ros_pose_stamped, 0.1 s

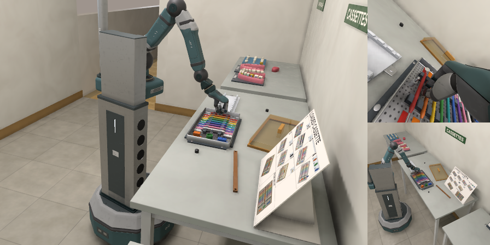R 179 -453 30, 2 -6 -100, 22 -97 7, 0, tips 15 39 124, 18 50 125, 6 44 71. Base. Camera -1241 -1104 656, 78 48 -41, 55 -83 7
pose: {position: {x: 0.1792, y: -0.4533, z: 0.0295}, orientation: {x: 0.993, y: 0.111, z: 0.004, w: 0.033}}
gripper: {position: 0.0000}
thumb: {thumb_x: 0.0146, thumb_y: 0.0385, thumb_z: 0.1243}
index: {index_x: 0.0184, index_y: 0.0496, index_z: 0.1251}
middle: {middle_x: 0.0062, middle_y: 0.0440, middle_z: 0.0710}
base: {forward: 0.0000, left: 0.0000, turn_left: 0.000}

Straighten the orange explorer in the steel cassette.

pose: {position: {x: 0.1780, y: -0.4541, z: 0.0265}, orientation: {x: 0.993, y: 0.111, z: 0.004, w: 0.033}}
thumb: {thumb_x: 0.0151, thumb_y: 0.0416, thumb_z: 0.1234}
index: {index_x: 0.0179, index_y: 0.0516, index_z: 0.1251}
middle: {middle_x: 0.0062, middle_y: 0.0439, middle_z: 0.0718}
